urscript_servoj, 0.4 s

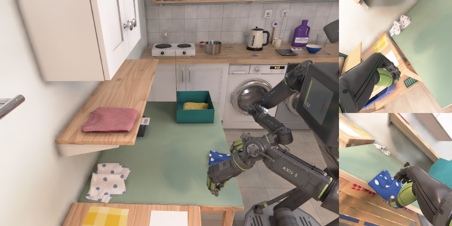R joints 35 19 -92 121 -33 -103 88, 369 1 874, 49 0 -87, 87 -5 49, 60, tips 15 9 125, 21 85 125, 4 84 125, -13 86 122, -27 87 109. L joints 62 61 -64 109 53 -68 44, 520 276 972, 0 1 -100, -100 8 0, 0, tips 15 -42 124, 22 -51 126, 4 -50 125, -13 -51 121, -28 -53 109. Torso joints 459. Base. Camera 648 851 1625, 6 -86 -51, -100 -5 -3
servoj([0.6065, 0.3251, -1.6127, 2.1114, -0.5782, -1.7985, 1.5272]) # right
rq_move(96) # right
set_thumb([0.015, 0.009, 0.125]) # right
set_index([0.021, 0.085, 0.125]) # right
set_middle([0.004, 0.084, 0.125]) # right
set_ring([-0.013, 0.086, 0.122]) # right
set_little([-0.027, 0.087, 0.109]) # right
servoj([1.0809, 1.0621, -1.1124, 1.9093, 0.9179, -1.1893, 0.7699]) # left
rq_move(255) # left
set_thumb([0.015, -0.042, 0.124]) # left
set_index([0.022, -0.051, 0.126]) # left
set_middle([0.004, -0.050, 0.125]) # left
set_ring([-0.013, -0.051, 0.121]) # left
set_little([-0.028, -0.053, 0.109]) # left
set_torso([0.459])
set_base([0.000, 0.000, 0.0000])

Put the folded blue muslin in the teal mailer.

servoj([0.4713, 0.2868, -1.6049, 1.9922, -0.8034, -1.7861, 1.6069]) # right
rq_move(95) # right
set_ring([-0.013, 0.085, 0.122]) # right
servoj([1.0835, 1.0605, -1.1115, 1.9083, 0.9203, -1.1930, 0.7688]) # left
set_thumb([0.015, -0.044, 0.123]) # left
set_index([0.021, -0.048, 0.125]) # left
set_middle([0.004, -0.049, 0.125]) # left
set_ring([-0.013, -0.051, 0.122]) # left
set_little([-0.028, -0.054, 0.109]) # left
set_torso([0.458])
